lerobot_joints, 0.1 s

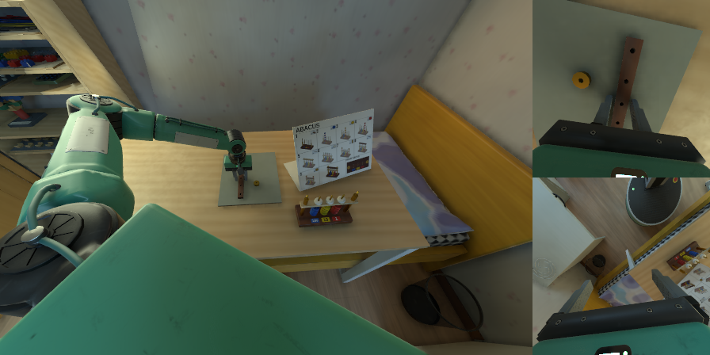R joints 7 113 20 120 -56 100 -144, 375 -417 464, 0 0 -100, 0 100 0, 110. L joints 84 61 -113 103 80 -64 76, 526 370 24, -1 0 -100, -51 86 1, 34. Torso joints 674. Base. Head 27 51. Camera 122 34 659, 56 29 -78, 45 -89 0
{"right_j1.pos": 7.0, "right_j2.pos": 112.6, "right_j3.pos": 20.2, "right_j4.pos": 120.1, "right_j5.pos": -56.3, "right_j6.pos": 100.4, "right_j7.pos": -144.0, "right_grip.pos": 100, "left_j1.pos": 83.9, "left_j2.pos": 60.8, "left_j3.pos": -113.0, "left_j4.pos": 103.2, "left_j5.pos": 79.9, "left_j6.pos": -63.5, "left_j7.pos": 75.9, "left_grip.pos": 31, "t1.pos": 673.8, "forward.pos": 0.0, "left.pos": 0.0, "turn_left.pos": 0.0, "pan.pos": 26.9, "tilt.pos": 50.9}

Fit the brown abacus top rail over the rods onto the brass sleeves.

{"right_j1.pos": 7.0, "right_j2.pos": 112.5, "right_j3.pos": 20.2, "right_j4.pos": 120.2, "right_j5.pos": -56.3, "right_j6.pos": 100.4, "right_j7.pos": -144.0, "right_grip.pos": 100, "left_j1.pos": 84.1, "left_j2.pos": 60.6, "left_j3.pos": -113.5, "left_j4.pos": 103.1, "left_j5.pos": 79.8, "left_j6.pos": -63.1, "left_j7.pos": 76.1, "left_grip.pos": 31, "t1.pos": 674.0, "forward.pos": -0.1, "left.pos": 0.1, "turn_left.pos": 0.0, "pan.pos": 26.7, "tilt.pos": 50.9}
